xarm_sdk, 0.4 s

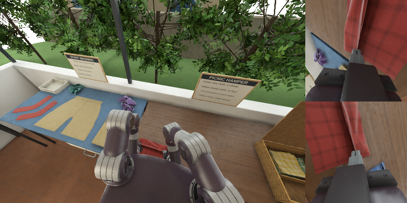R 291 -13 29, 50 37 -79, 86 -13 49, 2. L 299 218 27, 61 6 -79, -79 5 -61, 2. Base. Head 15 48. Camera 18 22 960, 64 17 -74, 26 -97 0
right.set_servo_cartesian([290.6, -13.4, 29.5, 148.2, -22.4, 94.8])
right.set_gripper_position(16)
left.set_servo_cartesian([298.6, 217.8, 27.5, -142.3, 4.5, -90.1])
left.set_gripper_position(15)
base.move(0.0, 0.0, 0.0)
head.move(15.0, 48.1)

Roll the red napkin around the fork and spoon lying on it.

right.set_servo_cartesian([284.7, -14.2, 27.4, 149.2, -22.1, 94.4])
right.set_gripper_position(0)
left.set_servo_cartesian([294.8, 219.7, 24.9, -142.9, 4.7, -89.8])
left.set_gripper_position(0)
base.move(0.1, 0.0, 0.0)
